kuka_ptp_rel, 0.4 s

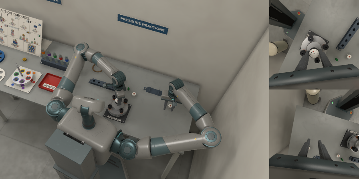R joints 124 60 -105 122 -69 94 45, 472 -321 201, 0 0 -100, -27 96 0, 36. L joints 98 17 -80 127 104 -95 -112, 394 9 141, 0 0 -100, 69 72 0, 44. Torso joints 585. Base. Camera -406 -425 1623, 52 21 -83, 46 -89 6

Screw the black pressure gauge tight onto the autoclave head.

L: PTP_REL {A1 0.19, A2 0.08, A3 -0.06, A4 0.13, A5 0.13, A6 0.18, A7 -3.08}
L: GRIP(31.9)
